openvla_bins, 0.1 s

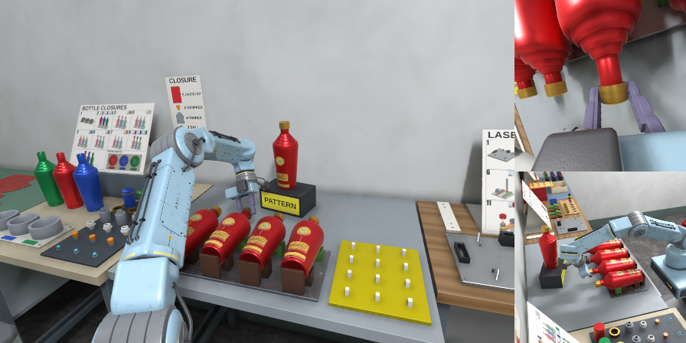R -18 123 966, 17 95 -25, -85 27 46, 33. Base. Camera 500, -8 -94 -34

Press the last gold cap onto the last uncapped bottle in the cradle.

127 129 125 125 128 129 0 128 128 128
